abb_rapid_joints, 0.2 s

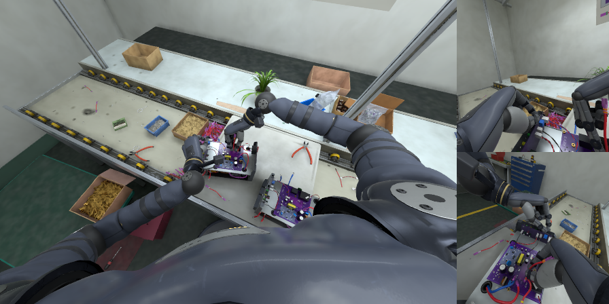R joints 49 45 -64 98 94 -65 -22, 440 -113 183, -36 9 -93, 37 93 -6, 0, tips 16 38 124, 16 52 126, 6 44 70, -10 41 62, -22 40 56. L joints 23 26 -70 117 -38 -71 107, 483 -2 208, 57 -41 -71, -82 -34 -46, 0, tips 16 -45 124, 16 -55 126, 7 -45 65, -10 -42 58, -21 -41 53. Torso joints 761. Base. Head -13 60. Camera 113 -15 731, 49 -11 -86, -23 -97 0
T_ROB_R: MoveAbsJ [48.8,45.1,-64.0,98.0,94.1,-64.6,-21.7], vmax, fine, tool0;
T_ROB_R: g_MoveTo 0.0;
T_ROB_R: Set_thumb [15.9,38.3,124.4];
T_ROB_R: Set_index [16.4,52.5,125.8];
T_ROB_R: Set_middle [6.4,43.9,69.9];
T_ROB_R: Set_ring [-9.7,40.8,62.4];
T_ROB_R: Set_little [-21.6,39.6,56.4];
T_ROB_L: MoveAbsJ [22.9,25.5,-70.0,116.9,-37.7,-71.5,107.2], vmax, fine, tool0;
T_ROB_L: g_MoveTo 0.0;
T_ROB_L: Set_thumb [16.3,-44.7,123.5];
T_ROB_L: Set_index [16.1,-54.8,125.9];
T_ROB_L: Set_middle [6.7,-44.8,65.4];
T_ROB_L: Set_ring [-9.8,-42.1,58.1];
T_ROB_L: Set_little [-21.2,-41.3,52.9];
Set_torso [760.9];
Set_base [0.0,0.0,0.0];
Set_head [-13.1,59.6];

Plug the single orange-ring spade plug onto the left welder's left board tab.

T_ROB_R: MoveAbsJ [48.2,44.9,-64.4,97.4,93.8,-64.3,-22.3], vmax, fine, tool0;
T_ROB_R: Set_thumb [15.6,46.9,121.8];
T_ROB_R: Set_index [18.0,44.7,123.2];
T_ROB_R: Set_middle [6.4,43.9,69.8];
T_ROB_R: Set_ring [-9.8,40.5,62.4];
T_ROB_R: Set_little [-21.3,39.7,56.8];
T_ROB_L: MoveAbsJ [23.0,25.4,-70.0,116.7,-37.5,-71.4,107.1], vmax, fine, tool0;
T_ROB_L: g_MoveTo 0.6;
T_ROB_L: Set_thumb [15.6,-49.3,121.9];
T_ROB_L: Set_index [17.6,-46.8,123.3];
T_ROB_L: Set_middle [6.6,-44.3,65.7];
T_ROB_L: Set_ring [-9.8,-42.2,57.7];
T_ROB_L: Set_little [-20.8,-41.4,53.0];
